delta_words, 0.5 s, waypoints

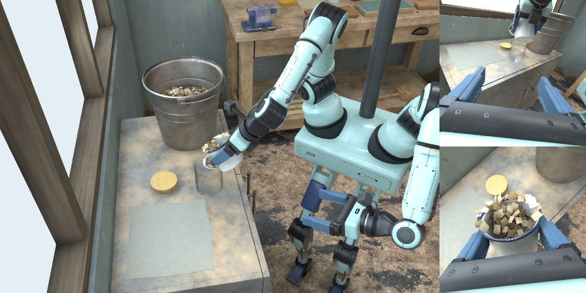R -10 764 888, -55 78 29, 45 -1 89, 81. L 225 787 684, -81 21 55, 56 1 83, 94. Camera 1748, -2 64 77, 100 3 0

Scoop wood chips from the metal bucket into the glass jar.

R left 3 down 20 away 3 tipnear 9 tipright 19 close 10 L right 0
